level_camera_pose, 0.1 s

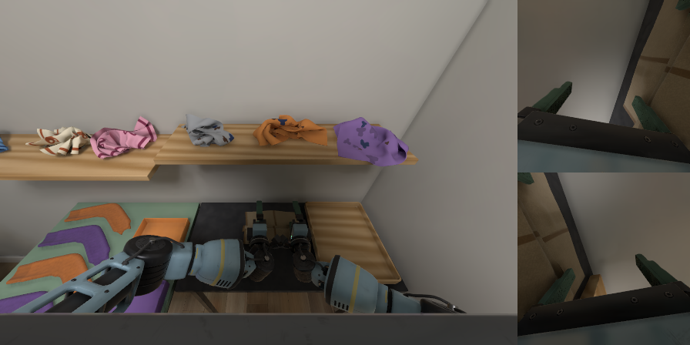R 142 600 409, 1 15 99, 1 -99 15, 110. L 1 599 410, -1 14 99, -1 99 -14, 109. Base. Head 0 42. Camera 680, 0 67 74, 100 0 0
R536650352501515599501401515110 L500650353499514599499599486109 B500500500 E500500

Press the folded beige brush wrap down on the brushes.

L500650352499514599498599486110
